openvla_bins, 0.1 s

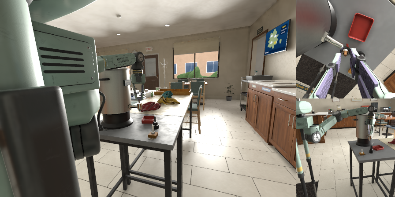R -58 -7 867, 5 98 17, 98 -8 18, 22. Base. Camera 338, -5 -98 -18

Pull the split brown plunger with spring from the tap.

128 128 128 128 128 128 47 128 128 128
